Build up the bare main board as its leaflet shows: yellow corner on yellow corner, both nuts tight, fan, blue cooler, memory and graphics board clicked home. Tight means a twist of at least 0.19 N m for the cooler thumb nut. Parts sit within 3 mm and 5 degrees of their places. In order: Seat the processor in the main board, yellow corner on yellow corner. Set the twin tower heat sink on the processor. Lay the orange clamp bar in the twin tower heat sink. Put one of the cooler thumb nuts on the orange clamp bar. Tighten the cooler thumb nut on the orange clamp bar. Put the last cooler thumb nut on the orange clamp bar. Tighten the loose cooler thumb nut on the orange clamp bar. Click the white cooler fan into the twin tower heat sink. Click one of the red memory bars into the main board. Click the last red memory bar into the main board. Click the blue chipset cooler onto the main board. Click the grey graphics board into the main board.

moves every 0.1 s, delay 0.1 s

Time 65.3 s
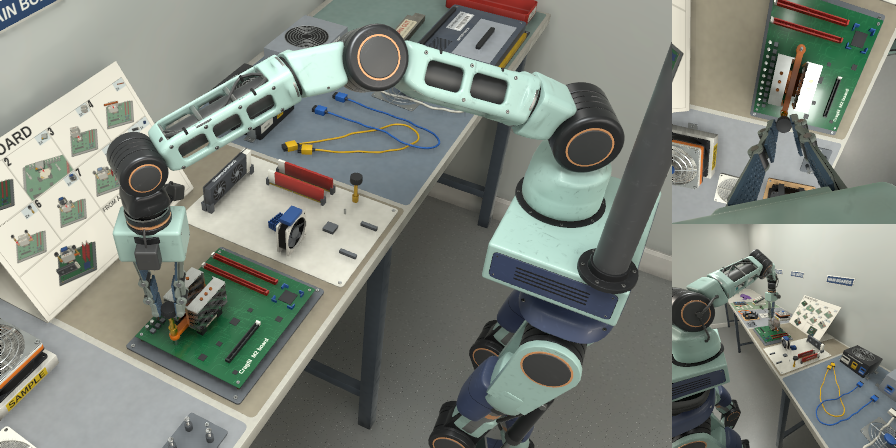C543 R433720441499600501599501490024e512632477

R500499500500556501500
R500499500500556501500
R500499500500555501500
R500499500500550501500
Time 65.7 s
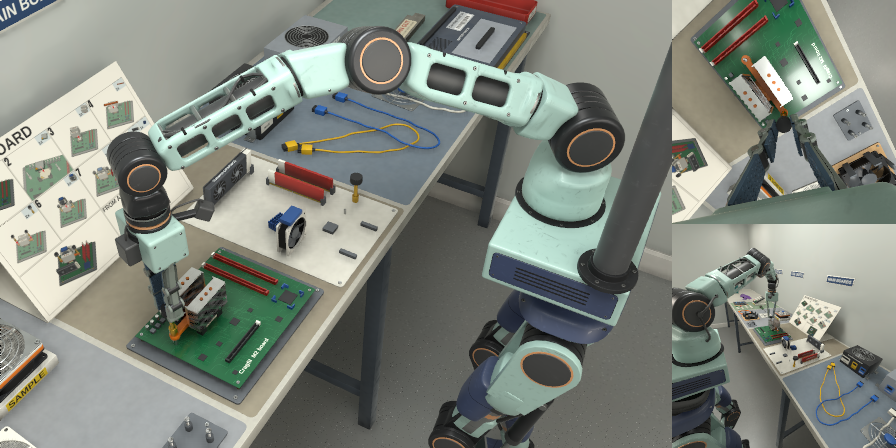C543 R433721441499600500558501419024e512630475

R500499500500543501500
R500499500500536501500
R500499500500531501500
R500499500500529500500
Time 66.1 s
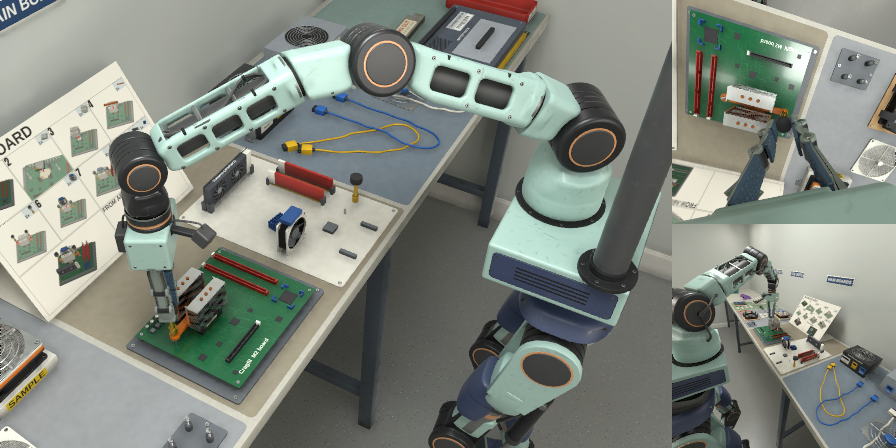C543 R433721441499600500496500400024e513629472

R499499500500528500500
R500500500500498500500
hold
hold
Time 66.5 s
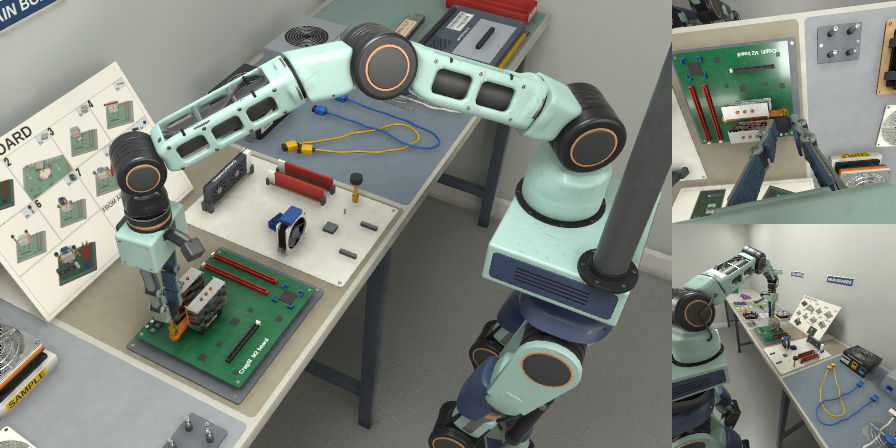C543 R433721441499600500471500404024e514628471

hold
hold
R501500500500499500510
R501500500500499500508
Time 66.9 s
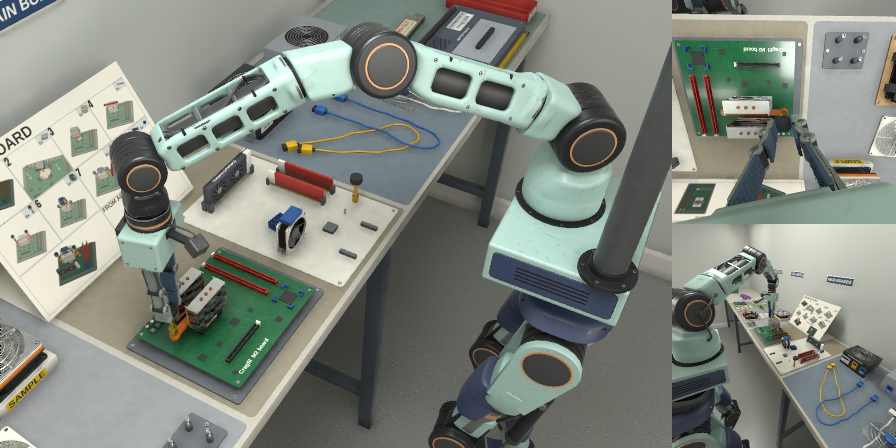C543 R433721441499600500476500403024e514628471

R500500500
hold
R500499500
R501489501
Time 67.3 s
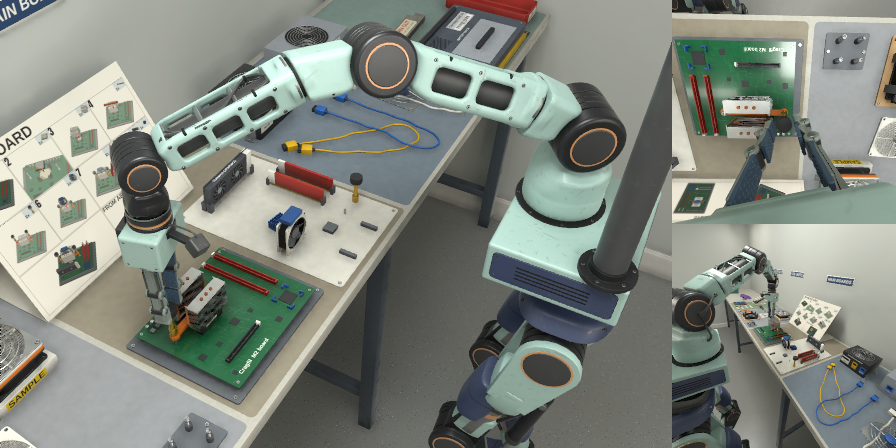C543 R433721441499600500477500403032e514628471

R502477502500499500500
R507467509500496500500
R515464519500493500500
R523474530500489500500
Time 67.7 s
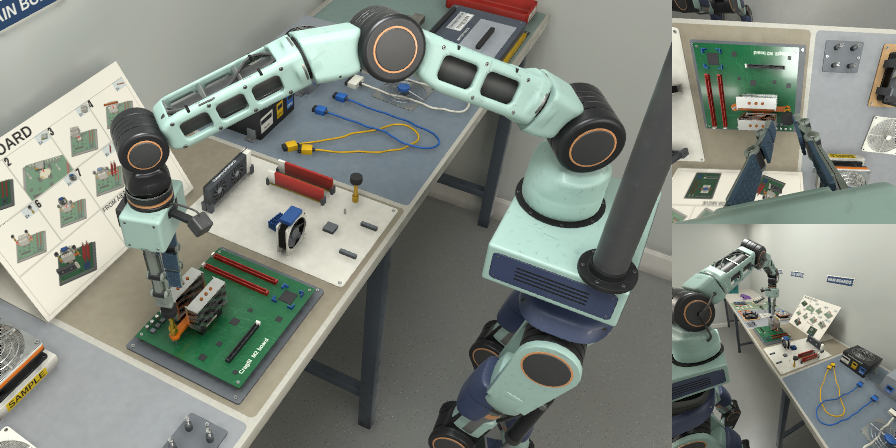C543 R436710443499600500481500402032e516623473

R530490538500486500500
R532503541500484499500
R533507541500484499500
R533510541500485499500
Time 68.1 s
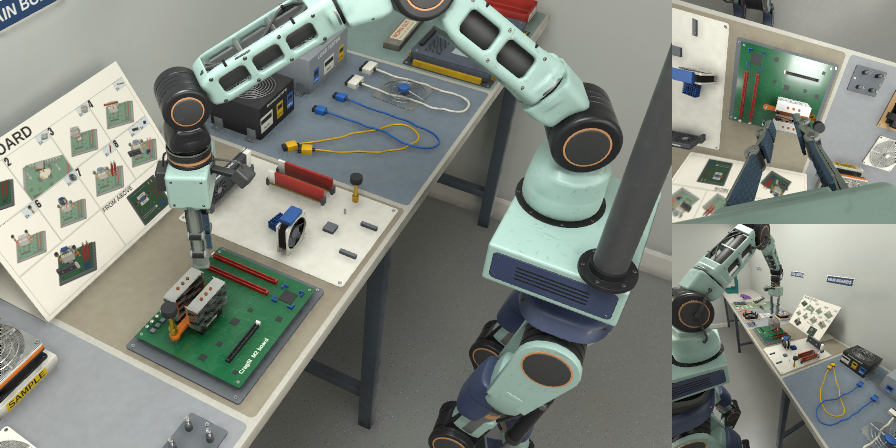C543 R448706460498600500502500400032e526606484

R533510541500485499500
R532510541501485499500e520485527
R532510541501484499500e521486526
R533510542500484499500
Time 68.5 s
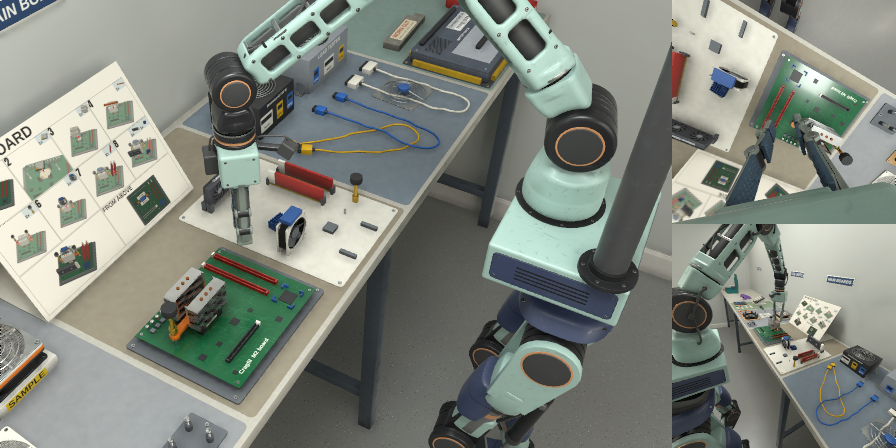C543 R463711477498600500525501403032e536597496

R533509541500485499500
R533509541500485499500
R532510540500485499500
R532510541500484500500
